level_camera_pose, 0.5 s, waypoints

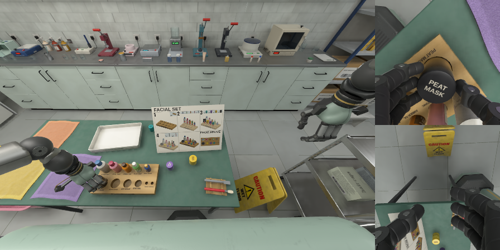R 459 387 291, 0 100 1, 3 1 -100, 36, tips 0 -28 145, 23 26 146, 0 26 146, -23 26 146. L -456 660 191, 3 100 0, -72 2 69, 47, tips 0 32 145, 23 -27 146, 0 -33 147, -23 -27 146. Base. Camera 743, 0 77 64, 100 0 0
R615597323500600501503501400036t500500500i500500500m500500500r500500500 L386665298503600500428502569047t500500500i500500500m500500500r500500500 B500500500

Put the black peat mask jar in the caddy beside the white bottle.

Rm500499500r500499500 L386667298503600500428502569033t500498500i500499500m500504500r500499500
